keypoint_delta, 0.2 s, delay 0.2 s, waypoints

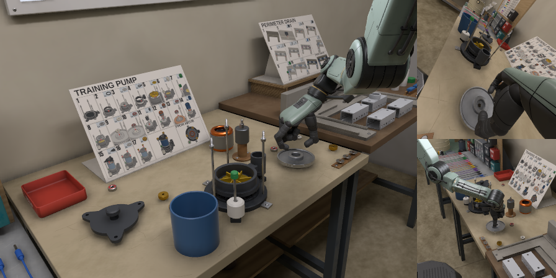R 249 470 961, 0 100 0, -98 0 -20, 32, tips 21 21 131, 22 91 133, 8 53 90, -14 49 80. Base. Camera 516, -2 40 91, 100 6 0

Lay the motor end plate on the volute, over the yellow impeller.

R500501500505501501496501500t500499501i500499500m500500500r500500499 B499500500
